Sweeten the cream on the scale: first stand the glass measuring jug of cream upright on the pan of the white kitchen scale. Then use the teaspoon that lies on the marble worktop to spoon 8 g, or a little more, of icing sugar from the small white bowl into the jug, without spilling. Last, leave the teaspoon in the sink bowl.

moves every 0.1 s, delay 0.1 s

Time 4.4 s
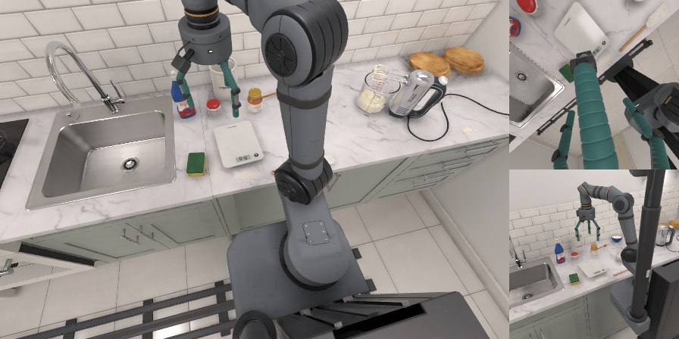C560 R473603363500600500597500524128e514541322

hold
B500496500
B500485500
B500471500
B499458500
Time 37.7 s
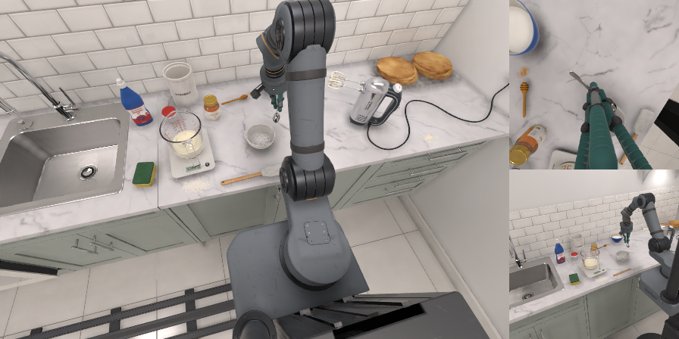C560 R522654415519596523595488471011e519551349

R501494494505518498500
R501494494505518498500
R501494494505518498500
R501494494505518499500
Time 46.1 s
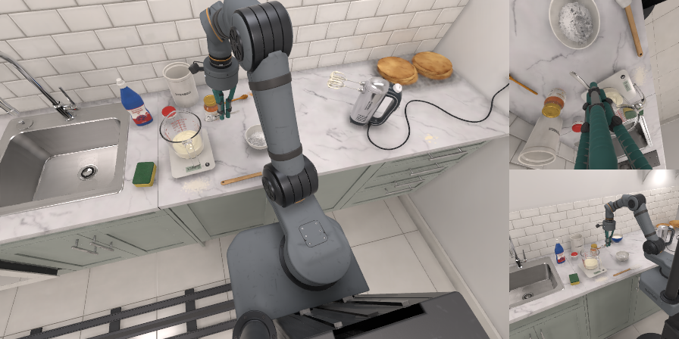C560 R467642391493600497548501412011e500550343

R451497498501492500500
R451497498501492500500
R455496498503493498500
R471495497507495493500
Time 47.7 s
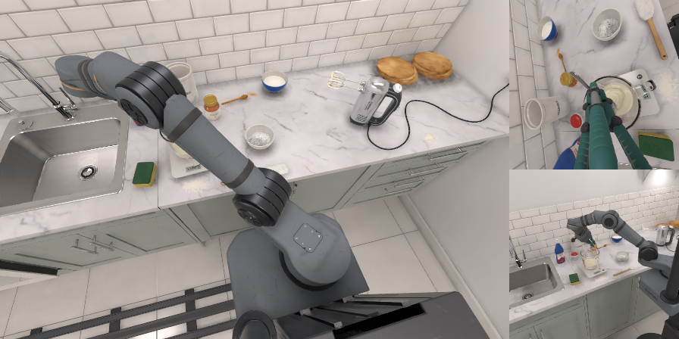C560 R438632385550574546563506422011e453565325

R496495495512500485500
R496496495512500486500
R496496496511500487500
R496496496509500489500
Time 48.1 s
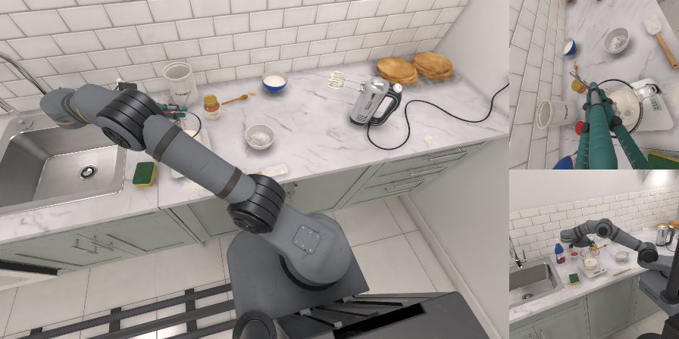C560 R436630383564553557563506423011e442574319

R497496497507500491500
R498497498505500493500
R499499499504500496500
R499500499502500498500
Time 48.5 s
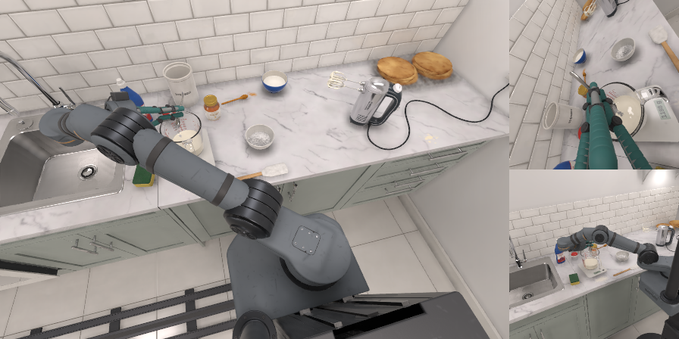C560 R434628381569539561564506424011e436582316

hold
hold
hold
hold
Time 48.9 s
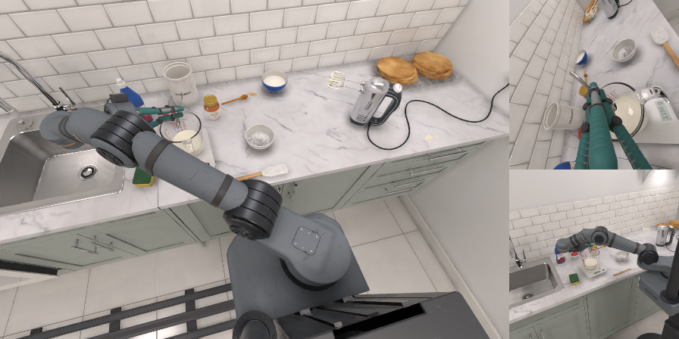C560 R434628381569537562564506424011e435583315

hold
hold
hold
hold
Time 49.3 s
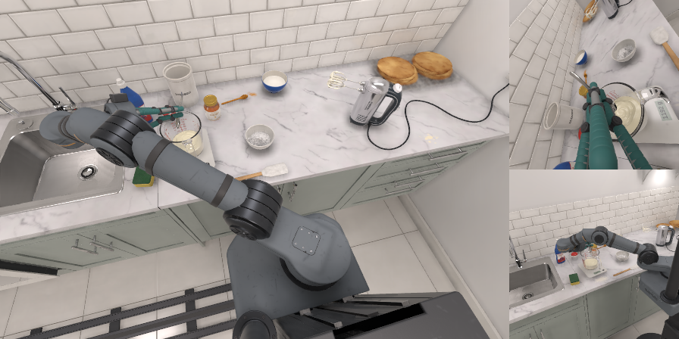C560 R434628381569537562564506424011e435583315

R506496504499500501500
R513493508498500502500
R523491512497501504500
R532490513496502505500
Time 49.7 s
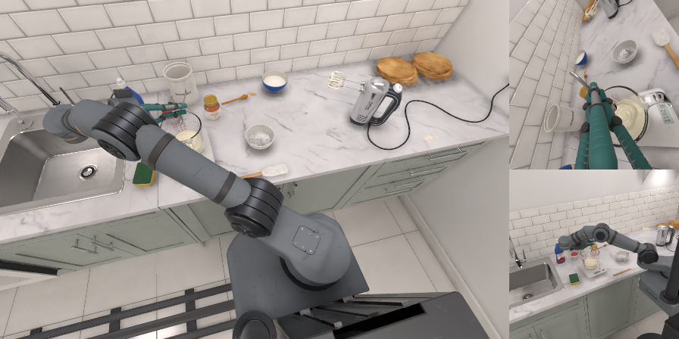C560 R438626384569540561564506424011e438579317

R541494511495503506500
R547499508496504505500
R549502506496505504500
R549504506496506504500
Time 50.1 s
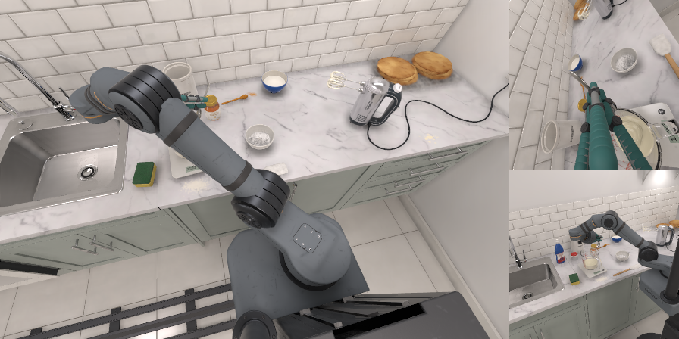C560 R459625388568549555560506420011e455562323

R548508505497508504500
R548512504498510503500
R547516504499511502500
R546519504499511501500
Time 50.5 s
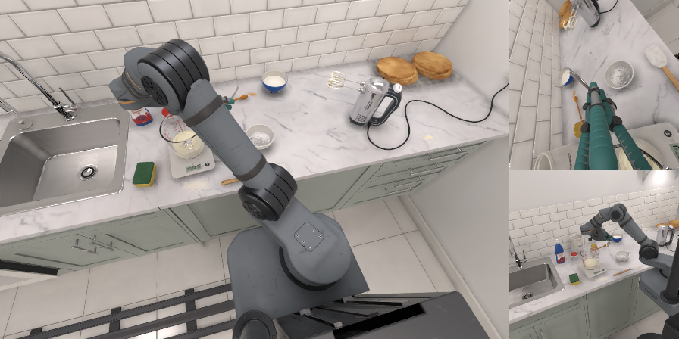C560 R480630391572554544548506413011e467557330

R545522503499511501500
R544523503499510502500
R542526503499507502500
R539528504499504501500
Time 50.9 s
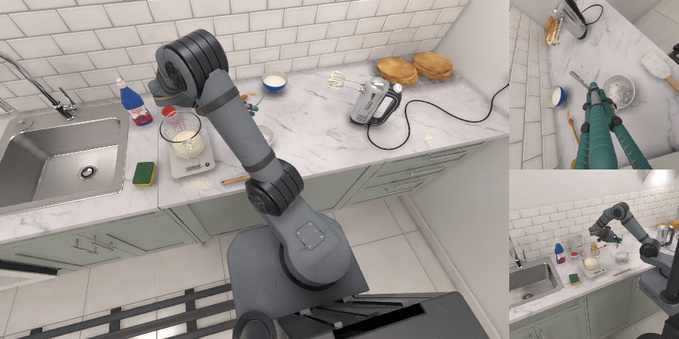C560 R500640392577555532535506407011e474559339

R533528503
R526526503500501501500
R519520502
R512513502
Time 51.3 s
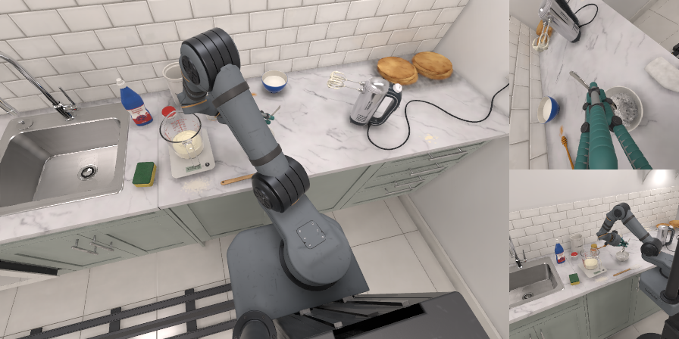C560 R511651393577556530533506406011e477562345

R506506501
hold
hold
hold
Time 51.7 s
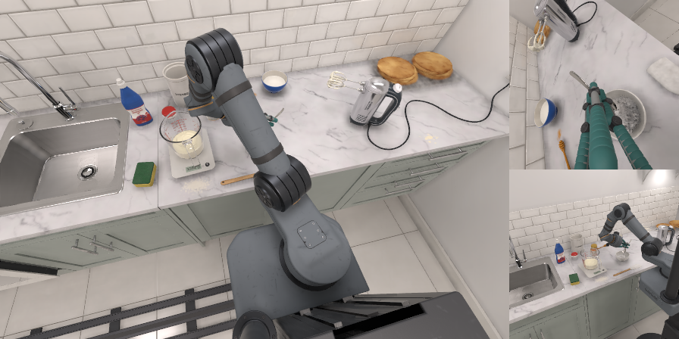C560 R514653394577556531533506406011e479563347

hold
R500505502501502497500
R500511505501504496500
R500518507501504496500
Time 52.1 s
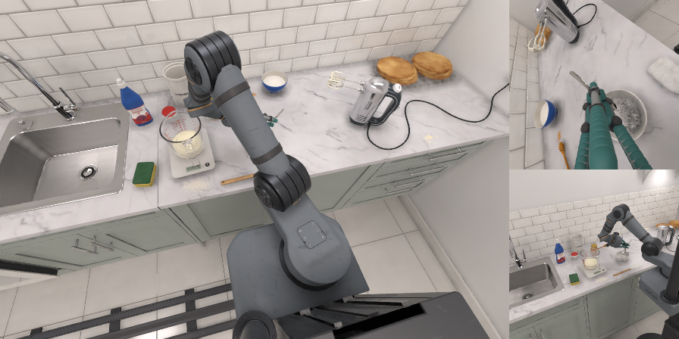C559 R514655395580553528530506405011e476567350

R502522507501503496500
R502522504501502499500
R499520501500500503500
R496514498499499506500
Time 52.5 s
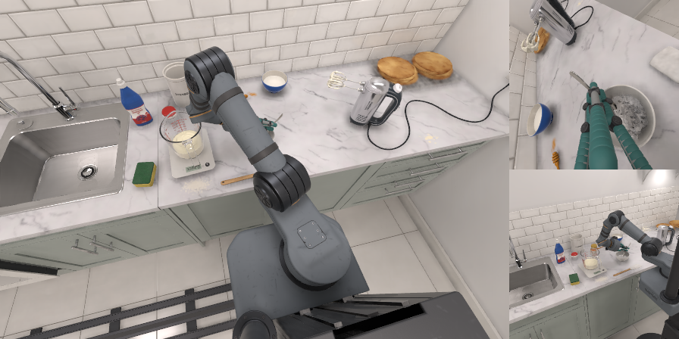C560 R514665397582551526527506404011e473576355

R493507497498500507500
R493504497497500508500
R495503498497500509500
R497503498498500509500
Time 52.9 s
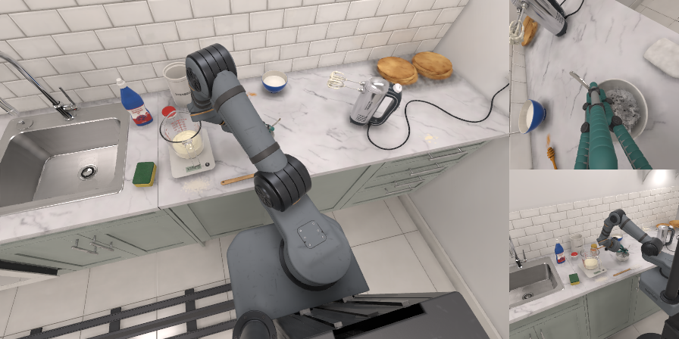C560 R512667396576560525527506404011e475573354

R498503498498500508500
R497503498497500508500
R497502498497501508500
R498502498497501508500
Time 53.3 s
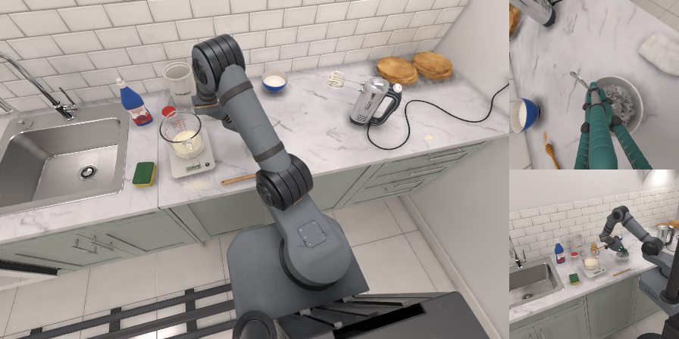C560 R510669395567571522526505404011e481567353

R498502498498500508500
R498502498498500508500
R498502498497500508500
R498502498497500508500
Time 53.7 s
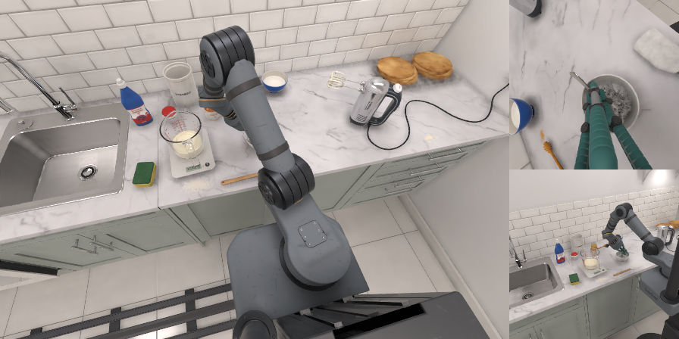C560 R509669394560578520525505403011e484564352

R498501498498500508500
R498500498498500508500
R498500498497500509500
R498500498497500508500
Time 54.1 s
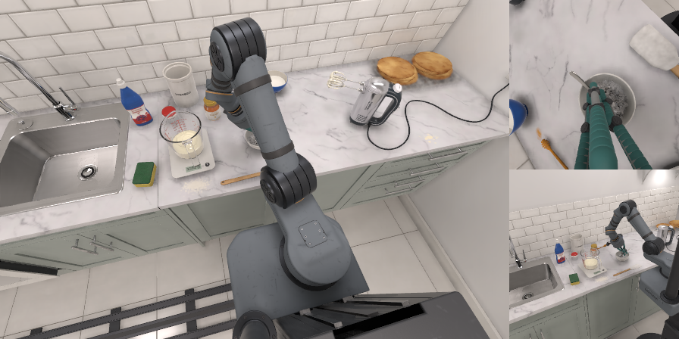C560 R508670393550585517525505403011e490560351

R498500499498500508500
R499500499498500508500
R499499500497500508500
R500498500497501508500
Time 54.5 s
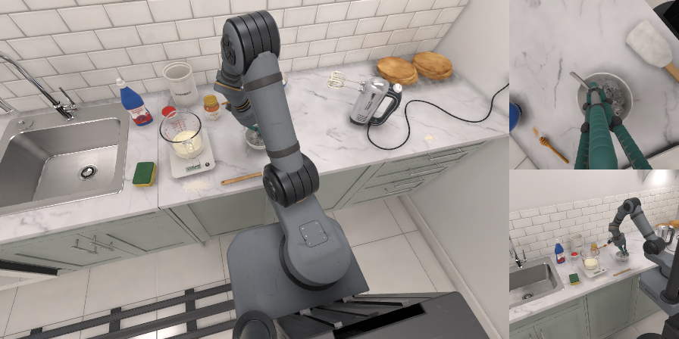C560 R508670392539591514524504403011e496556350

R501498500498501508500
R502499500498500508500
R502498500497500508500
R503498500497500508500
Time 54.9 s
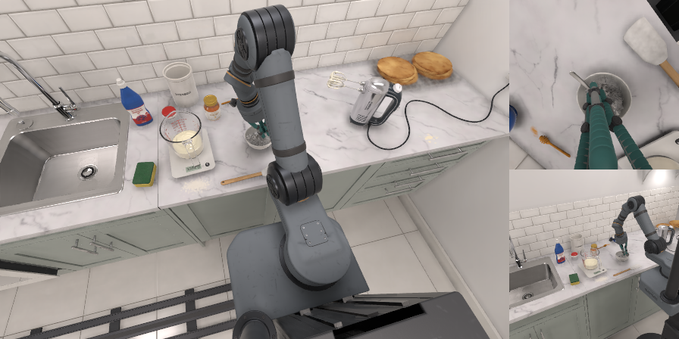C560 R508669392526596509523503403011e505554350

R504498500498500509500
R504498500498500509500
R504498500497500508500
R504498501497500508500
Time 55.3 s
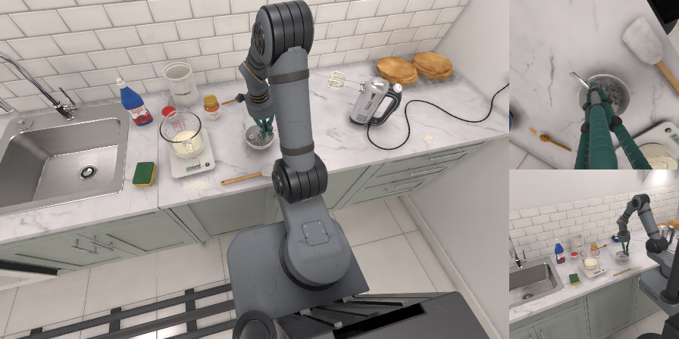C559 R510668392514599506523503403011e512552350

R504499501498500508500
R503499501498500508500
R503498501498500508500
R502498501498500507500
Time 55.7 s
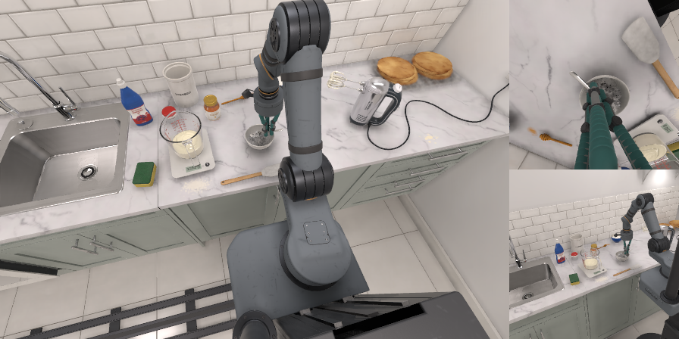C560 R511667393502600503523502403011e519552350

R502499501498500506500
hold
hold
hold
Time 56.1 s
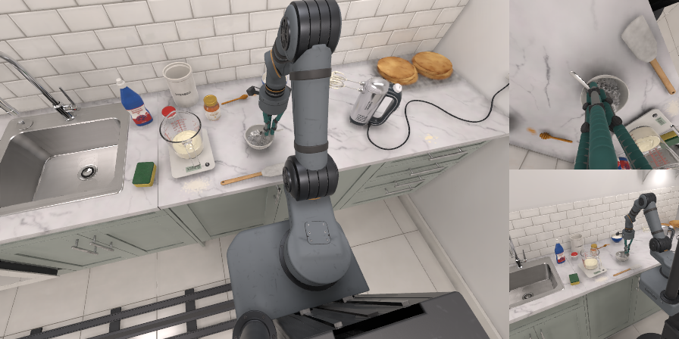C560 R512667393497600501523501403011e522552351

hold
hold
hold
R497494500500500501500
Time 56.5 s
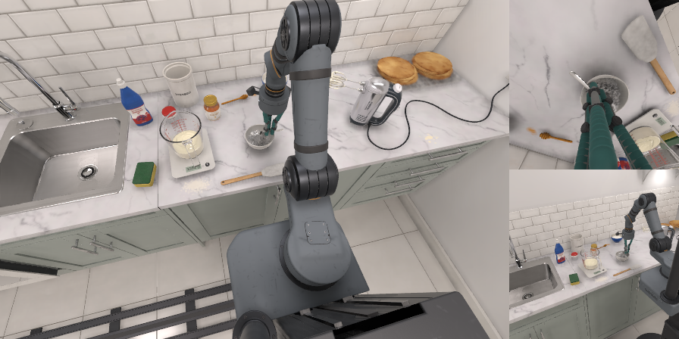C560 R512667393497600501523502403011e523552351

R494486500500499501500
R491478499499498501500
R488473498499497502500
R483469498499497502500
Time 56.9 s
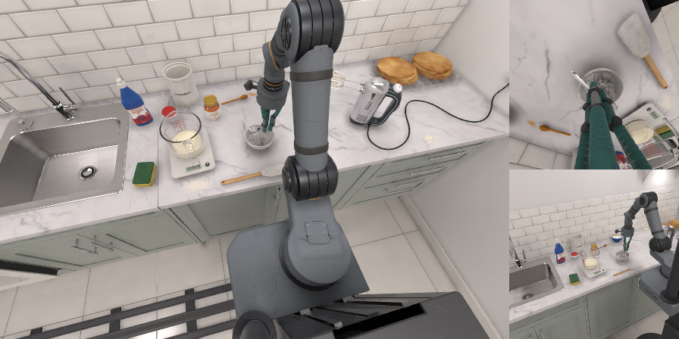C560 R509660393495600500525502403011e522550348

R479467499499496502500
R471471499499495502500
R464477498499494502500
R457485498499493501500
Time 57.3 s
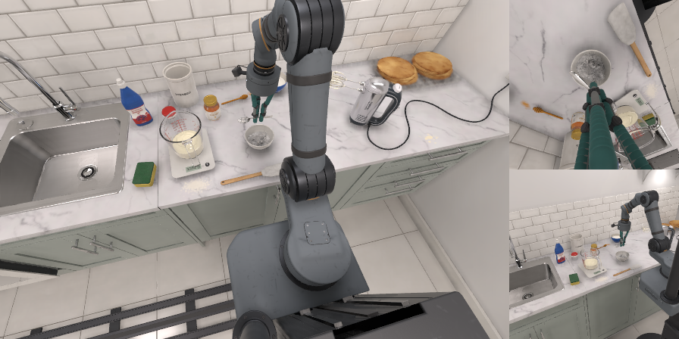C560 R498646392492600499531502405011e520547342

R452492499500492500500
R450497499500492500500
R450497499500492500500
R451497498501492500500
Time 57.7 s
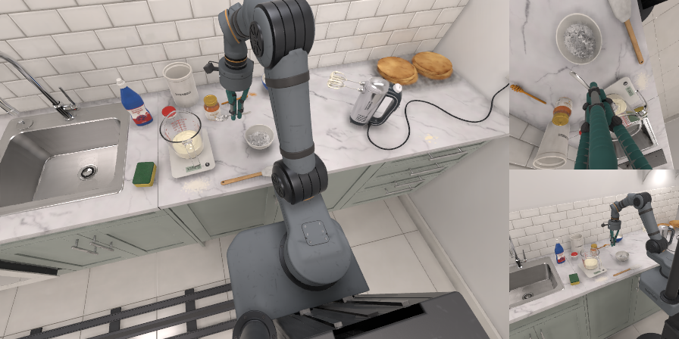C560 R477643391493600498542501409011e509549343

R451497498501492500500
R450497498501492500500
R451497499501492500500
R452497499501492499500
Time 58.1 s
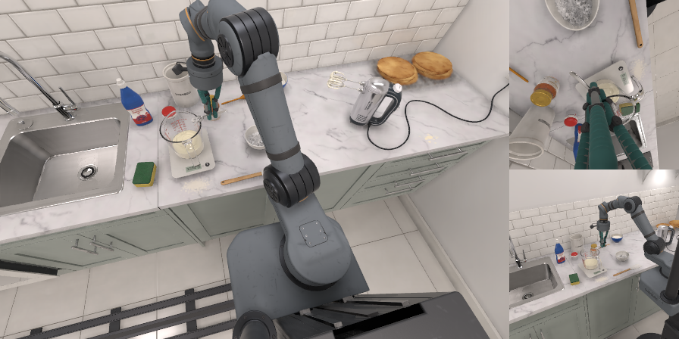C560 R455641390494600497553501415011e495553345

R457496498503493497500
R473495497507495493500
R489494496511498489500
R498492496512500487500
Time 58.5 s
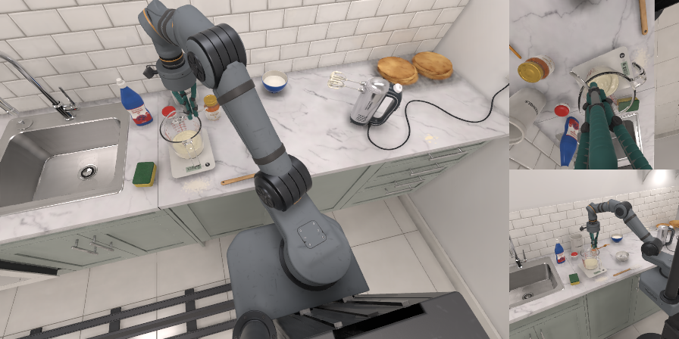C560 R441640389502600504561502420011e481560344

R499492496512500485500
R498493497512500485500
R498494496512500485500
R499493495512500485500
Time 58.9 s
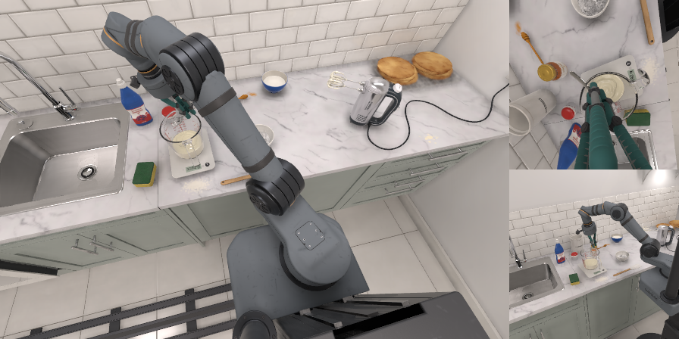C560 R440636388523595522561504421011e471559336

R499493496512500485500
R497494496512500485500
R496495496512500485500
R496495495512500485500
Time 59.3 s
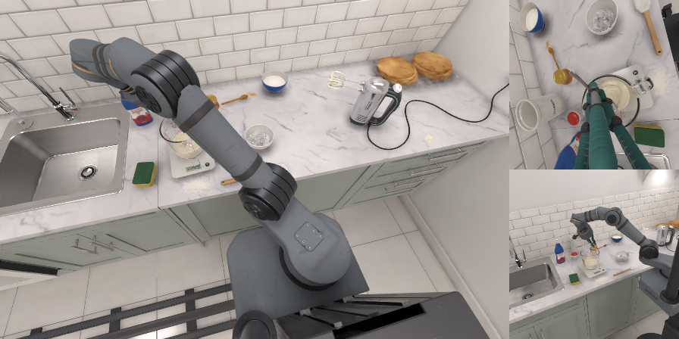C560 R438633386542582538562505422011e460563329

R496495495512500486500
R496495495512500486500
R496495495512500485500
R496495495512501486500
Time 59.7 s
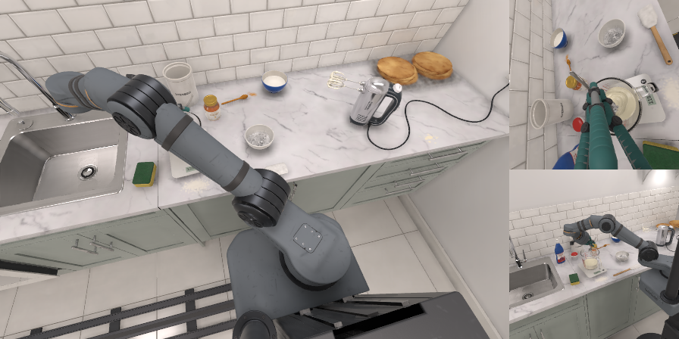C560 R436631383559561553563505423011e445572321

R496495495511500487500
R496496496509500489500
R497497497508500491500
R498498498506500493500
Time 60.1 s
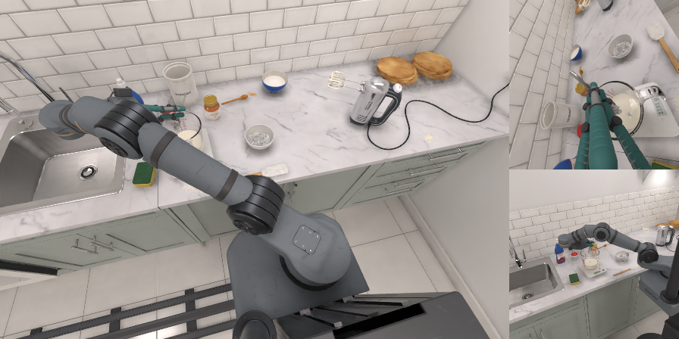C559 R435629382567544559564506423011e439579318

R499498498504500495500
hold
R500500500
hold
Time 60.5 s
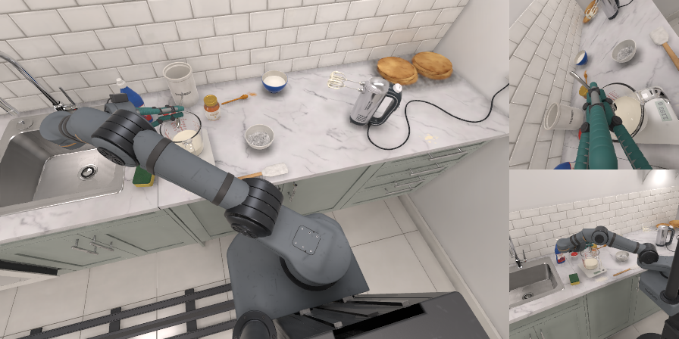C560 R434628381570537562564506424011e436583316

hold
hold
hold
hold
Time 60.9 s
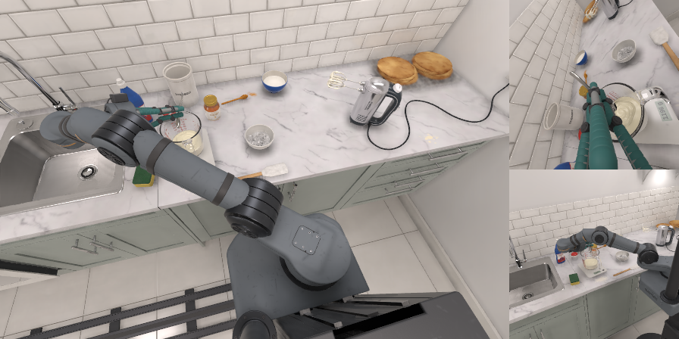C560 R434628381570537562564506424011e436583316

hold
hold
R500498501498500502500
R500496502496500505500
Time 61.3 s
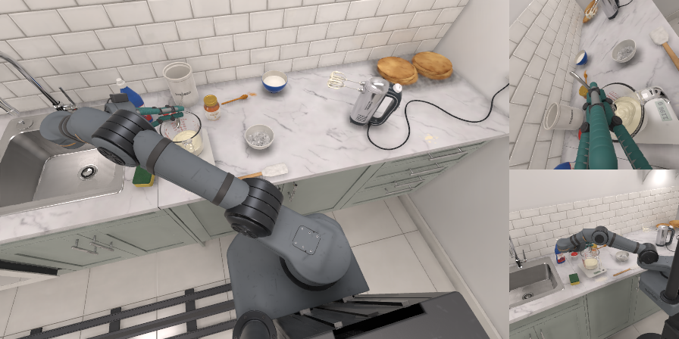C560 R434628381569538561564506424011e436583316

R500494504494500508500
R500492505492500510500
R500493505490501512500
R500496504489502514500
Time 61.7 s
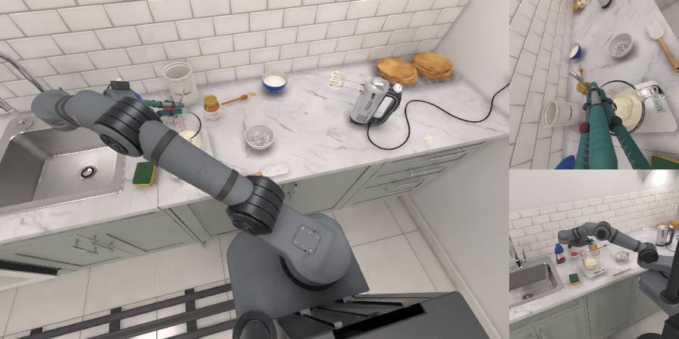C560 R434625383563555555563506422011e441576319

R499500502490503515500
R499505500491504515500
R499508499492506514500
R498509498492506514500
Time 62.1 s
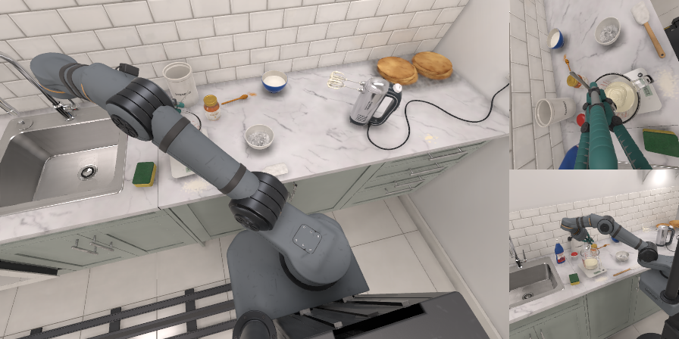C560 R434626383553572544557508418011e446572323

R498510498492506515500
R499510498492506515500
R499509497492507515500
R499510497492507515500
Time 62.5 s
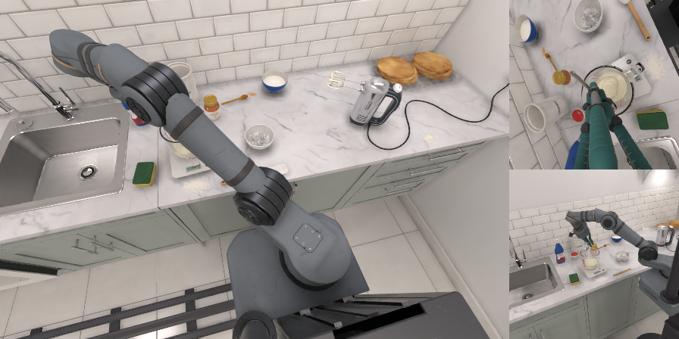C560 R433631382537588528546509412011e455567330

R498510497491506515500
R498509498491506515500
R498509498492506515500
R498509497492506515500
